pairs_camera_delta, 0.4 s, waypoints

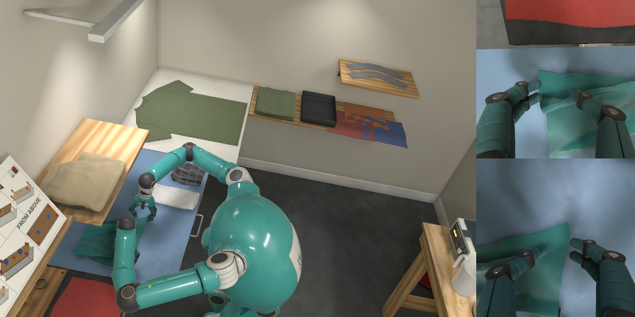R -448 271 1926, -23 74 63, 97 17 15, 43, tips 0 -31 146, 12 30 147, -12 30 147. L -481 426 1737, -22 72 66, -95 -31 2, 43, tips 0 31 146, 12 -30 147, -12 -30 146. Base. Camera 2351, 13 -75 -64

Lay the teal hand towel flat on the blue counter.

R: position x=-2 y=+17 z=+27 rotation rx=-0.6 ry=+5.5 rz=+1.5 grip=+1 thumb thumb_x=+0 thumb_y=+0 thumb_z=+0 index index_x=+0 index_y=+0 index_z=+0 middle middle_x=+0 middle_y=+0 middle_z=+0 | L: position x=+0 y=+22 z=+19 rotation rx=-1.4 ry=+2.3 rz=-0.4 grip=+1 thumb thumb_x=+0 thumb_y=+0 thumb_z=+0 index index_x=+0 index_y=+0 index_z=+0 middle middle_x=+0 middle_y=+0 middle_z=+0
